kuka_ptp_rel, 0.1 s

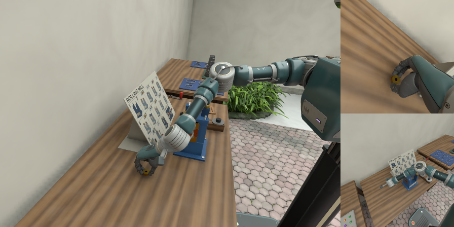R joints 82 0 -118 62 -127 60 -83, 652 82 780, 1 -2 -100, 98 -21 1, 19, tips 15 29 124, 24 63 125, 6 64 125, -10 40 62, -21 39 56. Torso joints 683. Base. Camera 533 618 1362, 7 -87 -49, -99 -12 8

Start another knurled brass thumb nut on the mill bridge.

PTP_REL {A1 0.75, A2 0.30, A3 0.30, A4 0.80, A5 0.42, A6 0.51, A7 -0.18}
GRIP(4.5)
SET_thumb({thumb_x -0.1, thumb_y 0.8, thumb_z -1.0})
SET_index({index_x -0.1, index_y -2.1, index_z -0.6})
SET_middle({middle_x 0.0, middle_y -1.0, middle_z -0.9})
SET_ring({ring_x 0.1, ring_y -0.1, ring_z -1.6})
SET_little({little_x -0.9, little_y 0.4, little_z -0.8})
